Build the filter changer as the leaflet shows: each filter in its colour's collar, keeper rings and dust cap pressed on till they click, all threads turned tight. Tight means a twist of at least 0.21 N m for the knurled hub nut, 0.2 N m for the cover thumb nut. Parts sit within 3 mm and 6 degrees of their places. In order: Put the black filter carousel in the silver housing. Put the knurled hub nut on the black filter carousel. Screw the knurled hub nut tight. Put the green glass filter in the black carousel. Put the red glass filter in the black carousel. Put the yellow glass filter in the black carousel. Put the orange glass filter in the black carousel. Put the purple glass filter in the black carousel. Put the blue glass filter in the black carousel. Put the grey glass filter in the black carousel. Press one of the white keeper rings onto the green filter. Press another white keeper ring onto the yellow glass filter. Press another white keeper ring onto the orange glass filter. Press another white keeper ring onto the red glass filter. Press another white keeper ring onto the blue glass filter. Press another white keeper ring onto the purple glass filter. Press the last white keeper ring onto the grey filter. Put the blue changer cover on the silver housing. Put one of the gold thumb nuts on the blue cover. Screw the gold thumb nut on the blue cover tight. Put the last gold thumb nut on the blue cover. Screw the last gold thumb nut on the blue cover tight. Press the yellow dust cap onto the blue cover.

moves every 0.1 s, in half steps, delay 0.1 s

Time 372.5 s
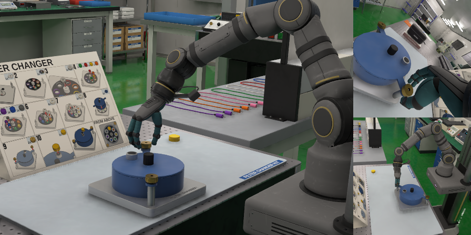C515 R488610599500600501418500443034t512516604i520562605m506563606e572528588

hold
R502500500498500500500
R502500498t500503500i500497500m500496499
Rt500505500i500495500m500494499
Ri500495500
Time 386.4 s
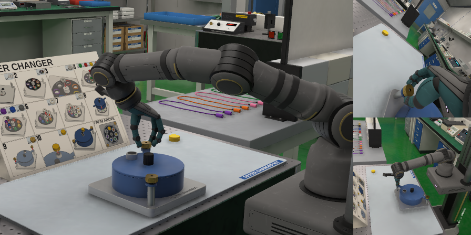C515 R488610598500600500590500544029t508518604i521558605m506562605e534554548

Ri499504500m499500500
Rt503499501
hold
hold
R502500502500476500500
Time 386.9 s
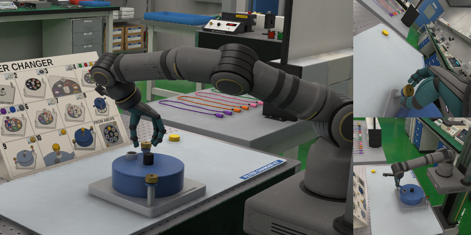C515 R488610598500600500590500544034t512516605i520563605m506562605e534553548

R502500502500450500500
R502498500500420500500
R502496500500404500500t501500500
R502496500500392500500
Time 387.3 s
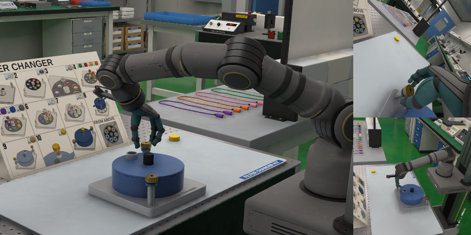C515 R488610599500600499567500574034t512516605i520563605m505562605e539546540

R502494500500394500500
R502482500502424500500
R501468504502458500500t500497500i500503501m500503500
R503454517502474500500t500496500i500504501m500504500
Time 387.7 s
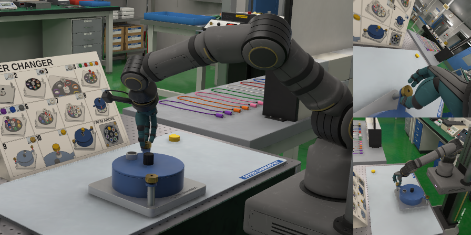C515 R488608599500600500524500597035t513516605i520563605m505563605e548536535

R508448536500474500500
R517454570500466500500i500502500
R526470602500464500500
R529492626500462502500
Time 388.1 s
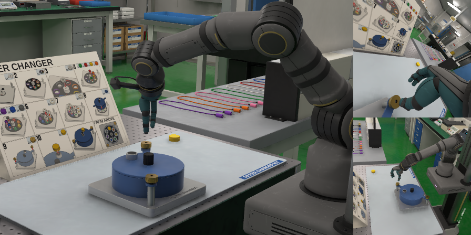C515 R490600608501600500507500600042t513512605i520567606m506566605e553530540

R532510632500462502500
R532524632500462502500
R532530632500464500500
R532536632502464500500
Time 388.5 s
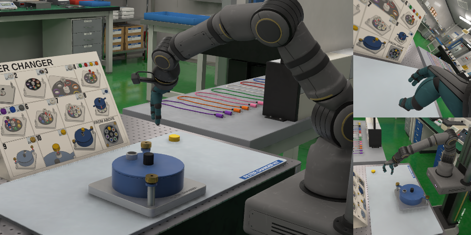C515 R495603630501600499484501599042t513512605i520567606m505566605e554528553

R532538632502464502500
R533540630502462502500
R531542630500462502500
R531544630500462500500
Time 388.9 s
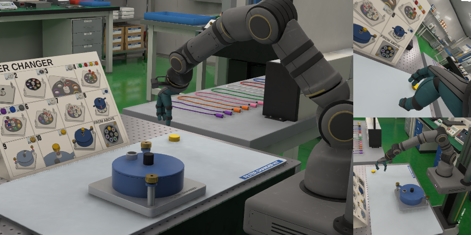C515 R500610652501600500463500593042t513512605i520567606m505566605e555530571

R529544626500462502500
R526540609500462502500
R522532588500464502500
R515524562500468502500
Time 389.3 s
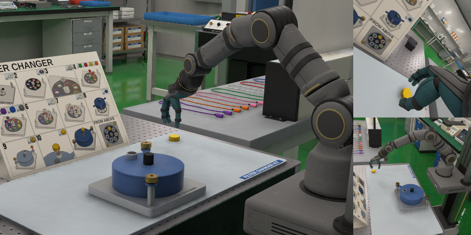C515 R505617671501600500443501582042t513512605i520567606m505566605e561537591

R510520543500474502500
R506512523500484502500
R502506511500492502500
hold
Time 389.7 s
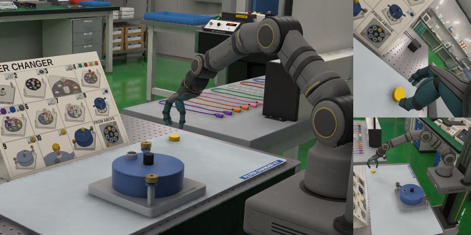C515 R506619677501600500434501575042t513512605i520567606m505566605e565541599

hold
hold
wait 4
R500516498
R498532498
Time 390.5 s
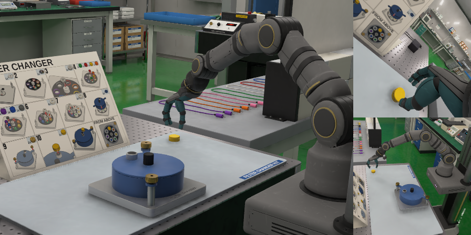C515 R506620677500600500434500575042t513512605i520567606m505566605e565541599

R498544498
R500540500502500500500t500503500i500497500m500497500
R502530500t500506500i500495500m500495500
R502520500i500495500
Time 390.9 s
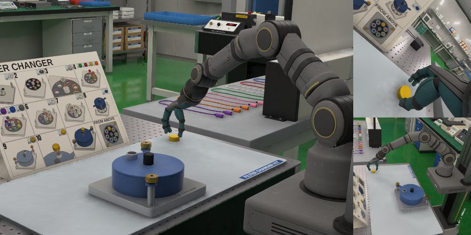C515 R506627676500600500434500575037t513514605i520565606m505564605e564544600

R500512500t500505500i500494500m500495500
Rt500505500i500494500m500495500
Ri500494500m500495500
Rt500499500m500501500
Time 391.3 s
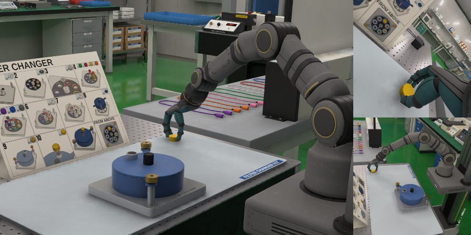C515 R506628676500600501434500575029t513518605i520559606m505560605e564544601

Rt500505499i500498499m500499499
Rt501510498i499496499m500497499
Rt501512498m500495499
R500496500t501508498m500497499
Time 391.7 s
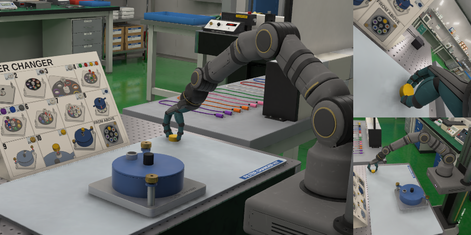C515 R506628676500600501434500575027t513519605i520558606m505560605e564544601

R499484496
R498472487
R494464468500496500500m500496499
R488462447498492500500
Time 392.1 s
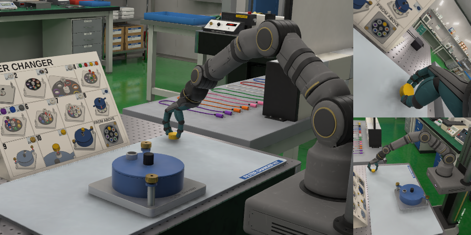C515 R506625674500600501434499575028t513519604i520558606m505560605e565542599

R479460417498490500500
R473456393498490500500
R468456376500488500500
R469456372500488500500t501509499i500495499
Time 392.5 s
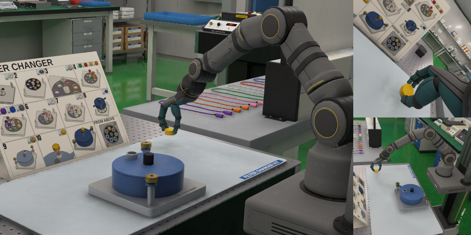C515 R502618658500600500429500571027t513519604i520558606m505560605e566532589

R467458372498488500500t501510498
R467458372498490500500t501511498i499494498m500495499
R467460372498490500500
R467462372498490500500
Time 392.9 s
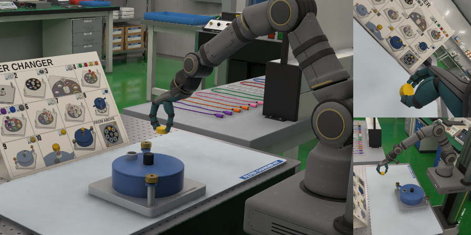C515 R496611636500600500425500566027t513519604i520558605m506559605e567523575

R467464372498488500500
R467464372498488500500
R467466372498488500500
R467468370498490500500
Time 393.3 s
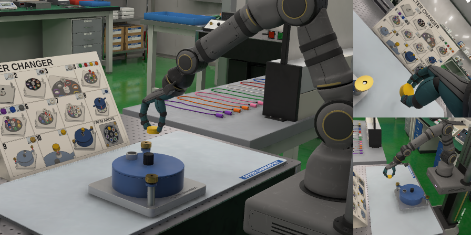C515 R490604614500600500421500561027t513519604i520558605m506559605e571519564

R465472369500490500500
R467476370500490500500
R468484376500488500500
R472496387498488500500
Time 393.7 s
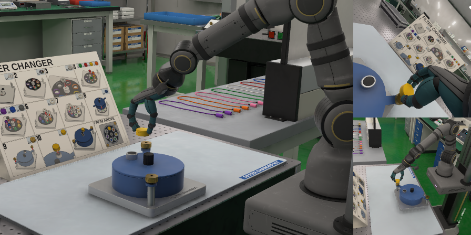C515 R484600592500600500417500556027t513519604i520558605m506559605e574517556

R476508410498490500500
R484518436498490500500
R489524461498492500500
R495524481
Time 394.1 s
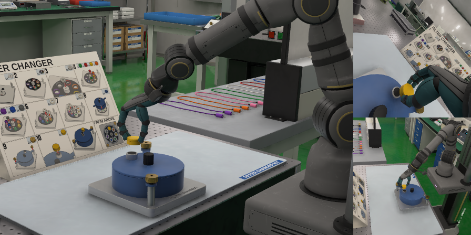C515 R481602579500600500414500551027t513519604i520558605m506559605e572517554

R498518491500496500500
hold
hold
hold
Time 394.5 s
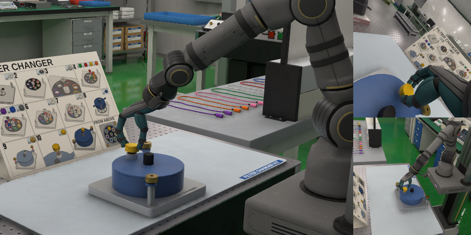C515 R481605577500600500413500549027t513519604i520558605m506559605e571518553

hold
hold
R501498504
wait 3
R499502504
R499504504
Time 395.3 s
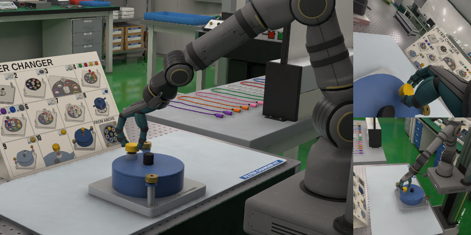C515 R481605578500600500413500549027t513519604i520558605m506559605e571518553

R499508504
R500512502
R500514502
R500514502
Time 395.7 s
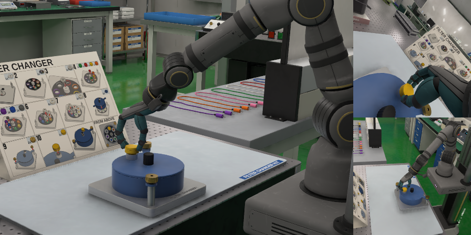C515 R480607578500600500413500549027t513519604i520558605m506559605e570518553

R500510502
R502508502
R500508502
R500504502
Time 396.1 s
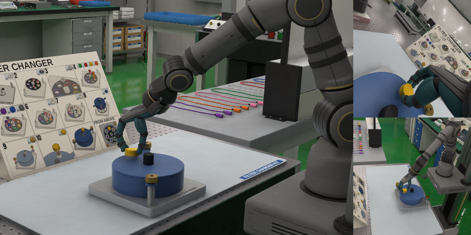C515 R480608578500600500413500549027t513519604i520558605m506559605e569519553

Rt500510498i500496499
Rt500511498i500495499
Rm499495498
Rt500514497i499493499m499494498
R500504502t501525492i498488497m499489496
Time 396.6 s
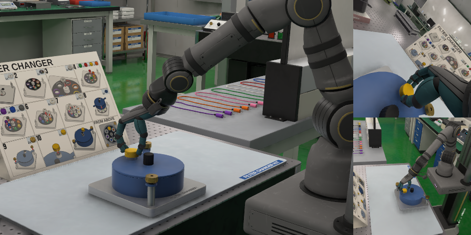C515 R480608578500600500413500549027t513519604i520558605m505559605e569519553

R502510502t503534487i498484495m500485494
R501514504t503534486
R501516504t503534485i498483494m500484493
R500518502
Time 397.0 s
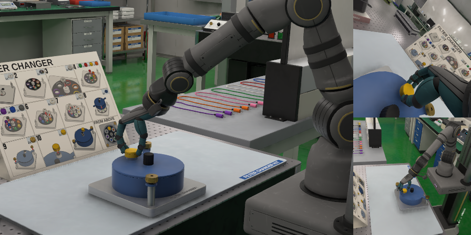C515 R480609578500600500413500549025t513520604i521557605m505558604e569519553

R499518504t503534486m499485494
hold
hold
R501510504
R501504504
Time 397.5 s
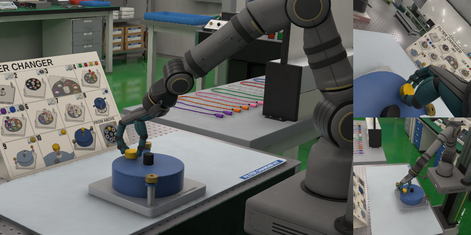C515 R480609578499600500413499549024t513519604i522556605m505557603e568519553

R501498504
R501492504
hold
hold
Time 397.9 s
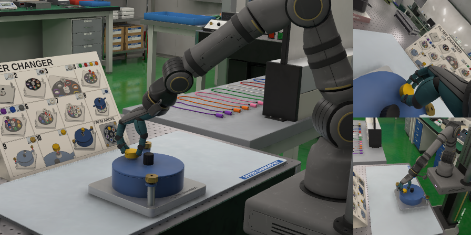C515 R480608578500600500413500549025t513519604i522556605m505557604e569519553

hold
R500498502t501519495i498491498m500492498
R500500502t499500500i500499500m500499500
Rt500499500i500501500m500501500
R500498502t500499500i500502500m500502500
R502496502t500499500i500502500m500502500
R502494502t500498500i500503500m500503500
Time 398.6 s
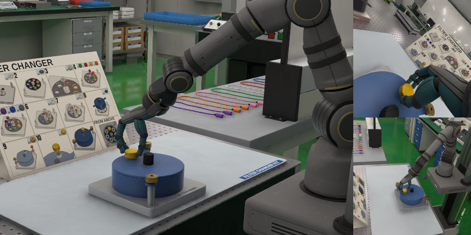C515 R480608578500600500413500549030t514516605i522558605m505559605e569519553

R500492502t500493499i499507500m500508500
R500488502t499494499i499507500
R500476502t499497500m501504501
R502466500i499503500m501502500
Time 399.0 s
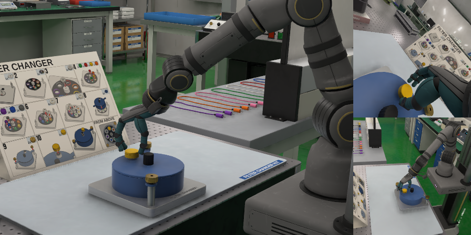C515 R480607578500600500413500549042t513511604i521565605m505566605e570518553

R509452496t500497500i499505500m501504500
R519442485t500497500m500504500
R538428471
R553418457
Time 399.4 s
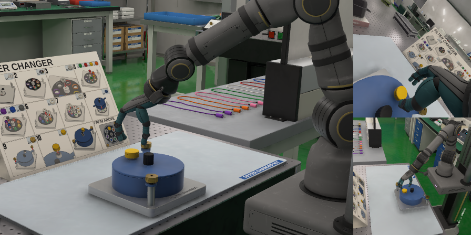C515 R482599576500600500413500549048t513509604i520570605m506570605e577516554

R566412449
R569414446
R562428453
R550444461
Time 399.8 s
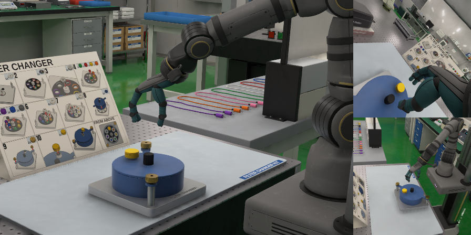C515 R493584568499600500413499549049t513508604i520570605m505570605e594514556

R538464471
R528478479e530502514
R516490489
hold
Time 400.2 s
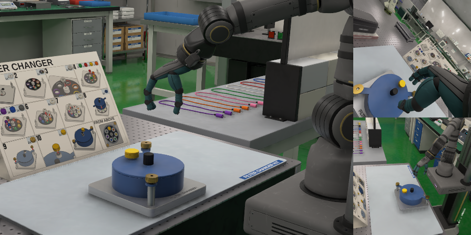C515 R499578562500600500413500549049t513508604i520570605m505570605e601514558

hold
hold
hold
hold
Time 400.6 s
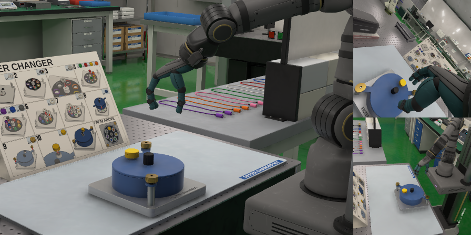C515 R500578562500600500413500549049t513508604i520570605m505570605e601514558

hold
hold
hold
hold
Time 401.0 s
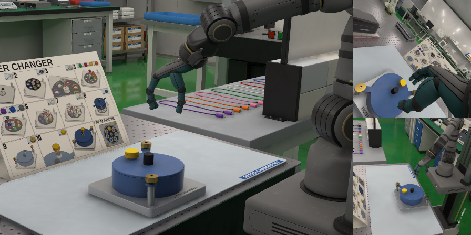C515 R500578562500600500413500549049t513508604i520570605m505570605e601514558

hold
hold
hold
hold
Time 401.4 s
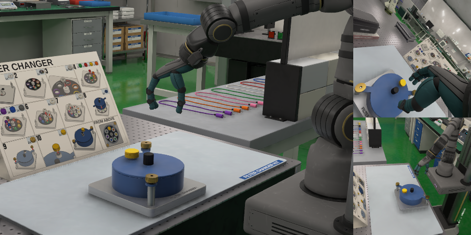C515 R500578562500600500413500549049t513508604i520570605m505570605e601514558

done
